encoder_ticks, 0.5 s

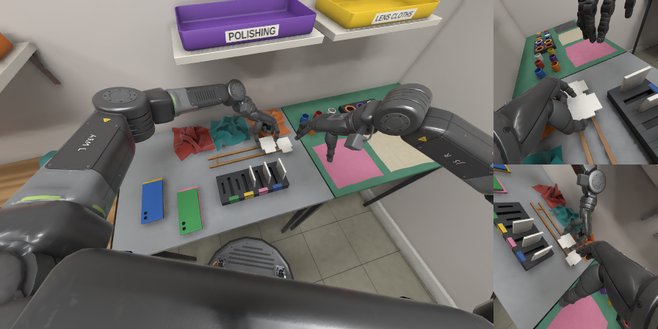R joints 69 55 -61 121 -106 67 -168, 436 -147 154, 0 0 -100, 65 76 0, 96, tips 15 -12 123, 21 106 124, 4 106 125, -13 107 122, -28 104 102. L joints 85 19 -101 62 132 -51 -38, 529 -7 51, -34 -17 -92, -38 92 -2, 34, tips 15 -13 124, 15 -80 125, 6 -44 63, -10 -41 57, -22 -41 52. Torso joints 260. Base. Head 8 54. Camera 98 9 555, 52 8 -85, 14 -99 -1
2834,2677,1348,3420,843,2813,135,96,15,-12,123,21,106,124,4,106,125,-13,107,122,-28,104,102,3019,2268,899,2750,3551,1464,1620,34,15,-13,124,15,-80,125,6,-44,63,-10,-41,57,-22,-41,52,260,0,0,2048,2139,2663

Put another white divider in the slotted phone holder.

2832,2677,1348,3419,842,2812,134,96,15,-12,123,21,106,124,4,106,125,-13,107,122,-28,104,102,3018,2384,929,2928,3519,1530,1473,19,17,-36,120,17,-57,122,6,-45,62,-11,-43,55,-22,-42,50,261,0,0,2048,2138,2662
